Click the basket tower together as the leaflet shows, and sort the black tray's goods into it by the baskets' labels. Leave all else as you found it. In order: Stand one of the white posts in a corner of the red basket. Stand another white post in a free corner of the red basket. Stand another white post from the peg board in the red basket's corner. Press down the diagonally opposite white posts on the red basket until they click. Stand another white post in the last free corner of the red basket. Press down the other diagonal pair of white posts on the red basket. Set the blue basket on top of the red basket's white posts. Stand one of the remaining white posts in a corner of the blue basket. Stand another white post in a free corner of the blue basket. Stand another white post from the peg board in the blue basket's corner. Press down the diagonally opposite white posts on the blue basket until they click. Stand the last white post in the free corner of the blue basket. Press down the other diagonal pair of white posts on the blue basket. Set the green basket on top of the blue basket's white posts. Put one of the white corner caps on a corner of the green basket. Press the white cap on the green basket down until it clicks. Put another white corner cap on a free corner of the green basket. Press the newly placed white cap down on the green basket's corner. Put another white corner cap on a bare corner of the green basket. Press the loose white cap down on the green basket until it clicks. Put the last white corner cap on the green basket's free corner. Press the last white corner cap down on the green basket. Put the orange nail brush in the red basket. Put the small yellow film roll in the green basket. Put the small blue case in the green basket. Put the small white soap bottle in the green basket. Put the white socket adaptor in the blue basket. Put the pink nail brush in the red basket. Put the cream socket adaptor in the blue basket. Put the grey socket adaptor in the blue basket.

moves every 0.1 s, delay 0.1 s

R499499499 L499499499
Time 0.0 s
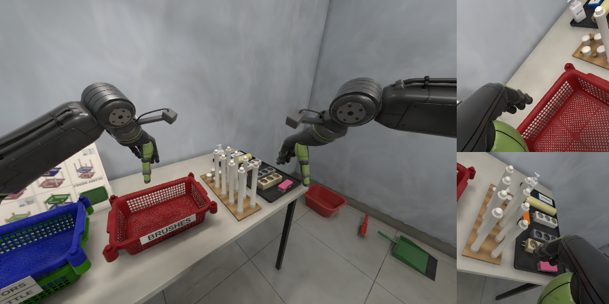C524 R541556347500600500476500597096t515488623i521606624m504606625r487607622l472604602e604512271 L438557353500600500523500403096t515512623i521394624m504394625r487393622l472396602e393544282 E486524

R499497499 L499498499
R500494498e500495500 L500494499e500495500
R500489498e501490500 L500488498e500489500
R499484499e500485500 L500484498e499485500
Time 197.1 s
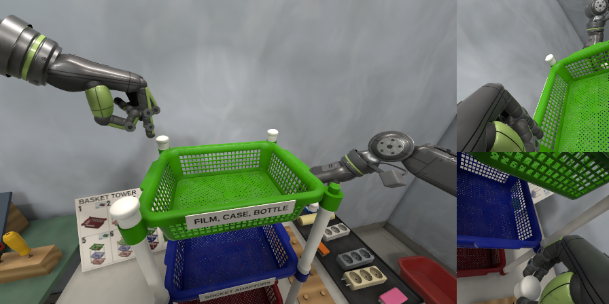C526 R559580335500600501410500543024t516525624i524564625m506565625r490543556l478542551e622554268 L456522319523595521429531437000t521456580i518453624m506456574r490460566l478461559e376534267 E494526

R499443473499495500500 L445498467500504501500
R496443472500495500500e495481504 L445499468499504501500
R492445471500495500500e493478506 L445499468499504500500
R487447470499495500500e491477509 L446499468499504500500
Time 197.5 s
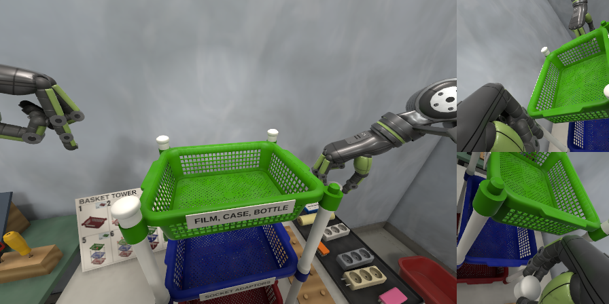C526 R558555324500600501407500536024t516525624i524564625m506565625r490543556l478542551e621547269 L432521305524595520426531440000t521456580i518453624m506456574r490460566l478461559e366542251 E494526

R481451470499495500500 L449499470499503500500
R475457471500496500500 L456499474499503500500
R472469473500496500500 L467498480
R473486478499496500500 L484498490
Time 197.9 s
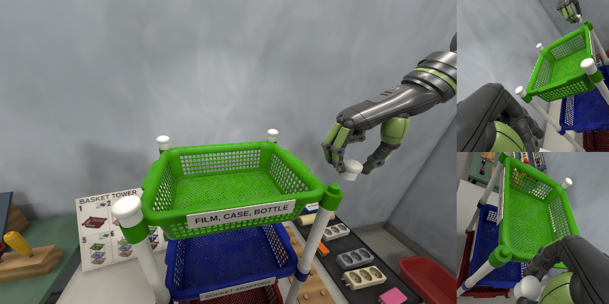C526 R550534311500600501404500529024t516525624i524564625m506565625r490543556l478542551e617537274 L410522292526595519424532444000t521456580i518453624m506456574r490460566l478461559e362549239 E494526

R479498485499496500500
R491501493
hold
hold
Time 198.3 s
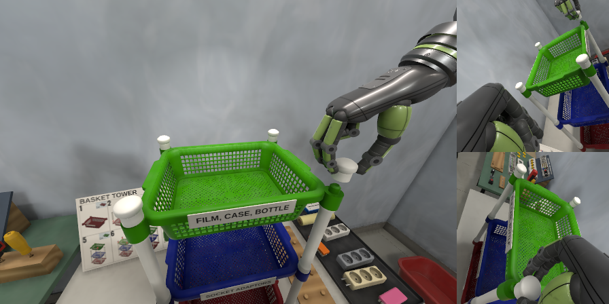C526 R541530304501600500403500525024t516525624i524564625m506565625r490543556l478542551e614532276 L405521290526595518423531444000t521456580i518453624m506456574r490460566l478461559e362549237 E494526

R501500499
hold
hold
R501499498 L501499499
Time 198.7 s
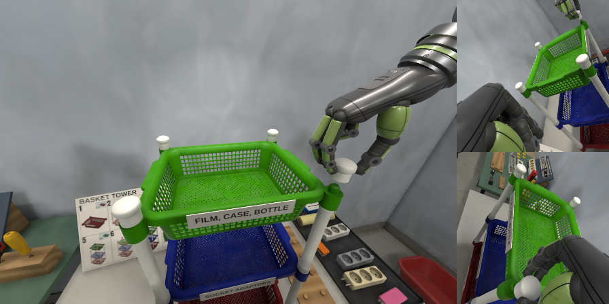C526 R541531304500600500403500525024t516525624i524564625m506565625r490543556l478542551e614533276 L405521290525595518423531444000t521456580i518453624m506456574r490460566l478461559e362549237 E494526

L502499499
hold
hold
hold
R498501496t500519495
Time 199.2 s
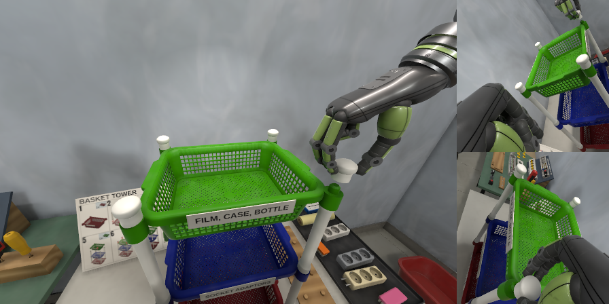C526 R541531304500600500403500525024t516525624i524564625m506565625r490543556l478542551e614533276 L406521290525595518423531444000t521456580i518453624m506456574r490460566l478461559e362549237 E494526

R495504494500500501500
R496506496
R499507498
R501507499
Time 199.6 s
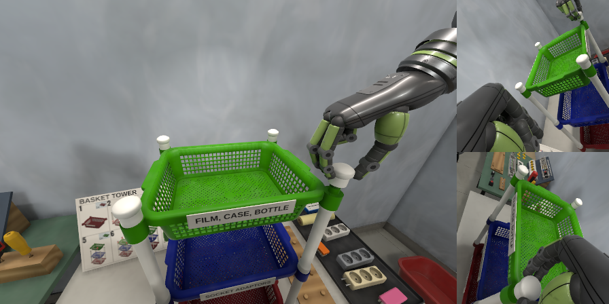C526 R539532303499600500403499525024t515525624i524564625m506565625r490543556l478542551e614533276 L406521290525595518423531444000t521456580i518453624m506456574r490460566l478461559e362549237 E494526

R501507499e503501495
R501507499e503501495
R501505499
hold
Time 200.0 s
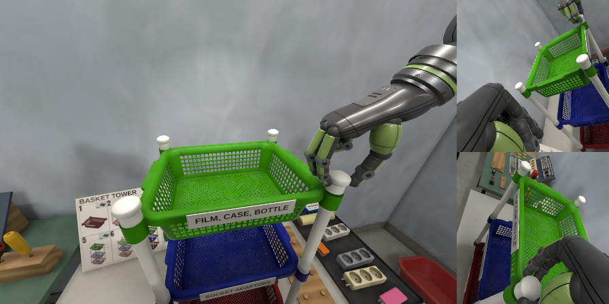C526 R539536303499600500403499525024t515525624i524564625m506565625r490543556l478542551e616534274 L406521290525595518423531444000t521456580i518453624m506456574r490460566l478461559e362549237 E494526

hold
Rt501514496i499494498m500492496
Rt500505499i500498499m500497499
Rt500499500i500501500m500501500
Rt500497500i500503500m500503500
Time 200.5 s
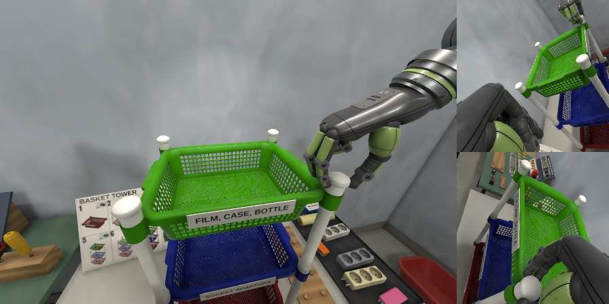C526 R539536303499600500403499525026t515524624i524564625m506565625r490543556l478542551e616535274 L406521290525595518423531444000t521456580i518453624m506456574r490460566l478461559e362549237 E494526

R501499499t500495500i500505500m500505500
Rt500484500i500520500m500519500r500499504l500498504
R501498499t500479500i500525500m500525500l500499503
R501496498t500484500i500520500m500519500r500498507l501498506 L503499499
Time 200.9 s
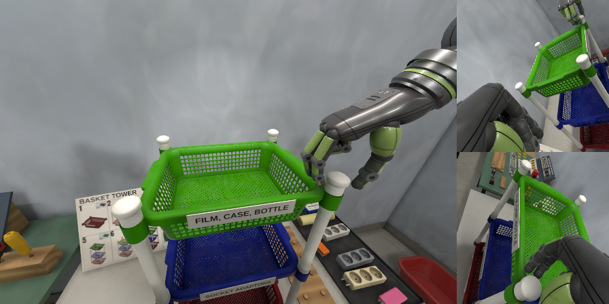C526 R539536303499600500403499525049t515514624i524577625m506578626r490542558l478541553e616535274 L406521290525595518423531444000t521456580i518453624m506456574r490460566l478461559e362549237 E494526

R501491498r500499504l501500503 L517500501
R501484499r500500502l500500503 L533500502500501500500
R501476499r500500502l500500502 L546500504
R503473501500501500500 L555500505501501500500e505488516
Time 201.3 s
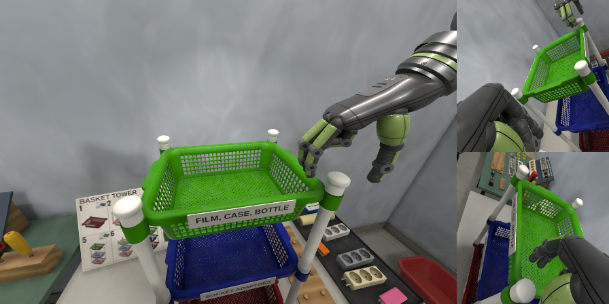C526 R539531303499600500403499525075t515502624i524592625m506592625r490541562l478540557e615533275 L415522291525595518423531445000t521456580i518453624m506456574r490460566l478461559e362548239 E494526

R511481510500505501500r500500502 L560500506501502500500e507485521
R520493520501509502500r500500502l500500501 L562499505e510482527
R529508529502513502500 L563500505e513480529
R533520534502515502500 L564500506500501500500e517477531
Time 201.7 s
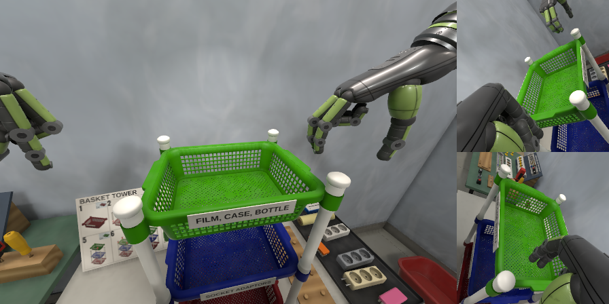C526 R545525309498600501406497534075t515502624i524592625m506592625r490541565l478540559e613530276 L441522294525595518421531446000t521456580i518453624m506456574r490460566l478461559e366542249 E494526

R533529536503516503500l501499501 L564501506
R530534534503516503500 L563501505501501499500
R525538532503516502500 L562501505501501499500
R521541530503516502500 L560502505500501499500e533473530
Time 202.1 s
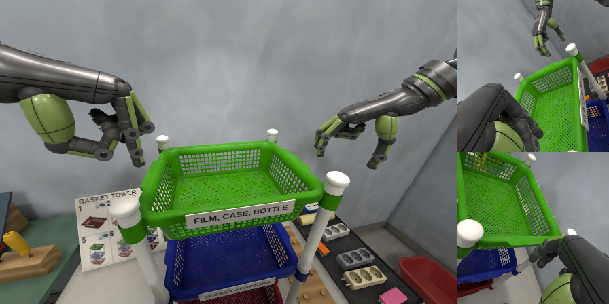C526 R559539325494600505417493556075t515502624i524592625m506592625r490541566l479539560e619540271 L469523296525595517420530448000t521456580i518453624m506456574r490460566l478461559e375531263 E494526

R518544529502516502500 L560501505500501499500e537472527
R516545528503516503500 L561500505501501499500e542474526
R514546528503516503500 L561499506501501499500e546476524
R514546529503516502500 L561499506501501499500e549477521
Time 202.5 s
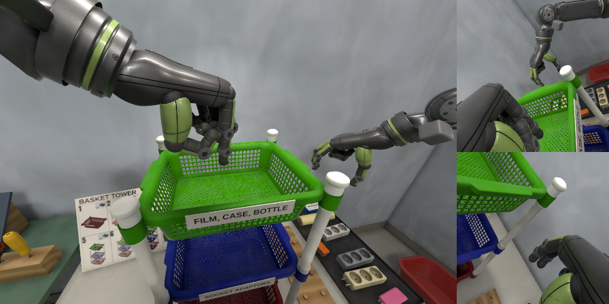C526 R567559339492599510434488574075t515502624i524592625m506592625r490541566l479539560e623550264 L497524298525595516419530449000t521456580i518453624m506456574r490460566l478461559e392518276 E494526

R514544530503515502500 L561497506501501499500e552479518
R514541529503515502500 L559495506e554482514
R514535527502512502500 L555496506500501499500e553486510
R512527522502508502500 L550498505
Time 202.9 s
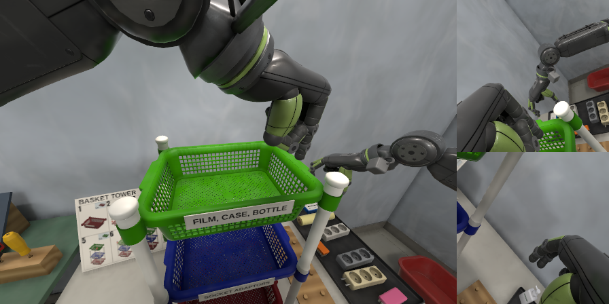C526 R574579352493599514453484587075t515502624i524592625m506592625r490541566l479539560e624555261 L524523301526595516419530450000t521456580i518453624m506456574r490460566l478461559e414509284 E494526

R506514512501504501500 L538505504501501499500
R500503503 L524511502
L510507501
L501501499
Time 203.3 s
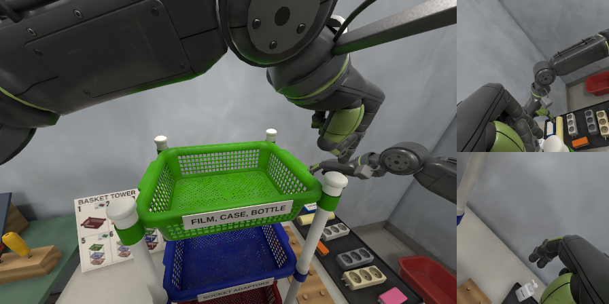C526 R577585357492598516457482589075t515502624i524592625m506592625r490541566l479539560e624556262 L539527302526595516418530452000t521456580i518453624m506456574r490460566l478461559e430507287 E494526

hold
hold
hold
hold
